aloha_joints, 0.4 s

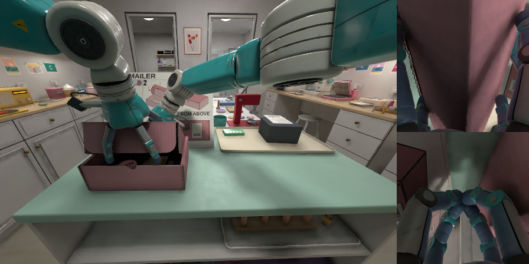R joints 80 6 -74 25 114 -56 -104, 612 47 54, 10 57 -82, -60 69 41, 4, tips 0 -8 121, 7 0 121, 0 9 122, -7 0 122. L joints 85 34 -83 101 -113 74 121, 482 49 109, 34 -7 -94, 80 54 25, 126, tips 0 71 124, 72 0 123, 0 -73 123, -72 0 123. Torso joints 457. Base. Head -14 24. Camera 166 -22 264, 89 -22 -41, -24 -97 0
[1.488, 0.593, -1.441, 1.767, -1.967, 1.293, 2.111, 1.00, 0.000, 0.071, 0.124, 0.072, 0.000, 0.123, 0.000, -0.073, 0.123, -0.072, 0.000, 0.123, 1.394, 0.101, -1.293, 0.432, 1.984, -0.972, -1.817, 0.03, 0.000, -0.008, 0.121, 0.007, 0.000, 0.121, 0.000, 0.009, 0.122, -0.007, 0.000, 0.122, 0.457, 0.000, 0.000, 0.000, -0.241, 0.421]

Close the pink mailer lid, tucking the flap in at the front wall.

[1.481, 0.576, -1.434, 1.710, -1.898, 1.298, 2.043, 0.90, 0.000, 0.060, 0.126, 0.056, 0.000, 0.127, 0.000, -0.057, 0.127, -0.055, 0.000, 0.127, 1.393, 0.098, -1.294, 0.431, 1.984, -0.970, -1.815, 0.00, 0.000, -0.007, 0.121, 0.006, 0.000, 0.120, 0.000, 0.007, 0.120, -0.003, 0.000, 0.120, 0.457, 0.000, 0.000, 0.000, -0.240, 0.421]
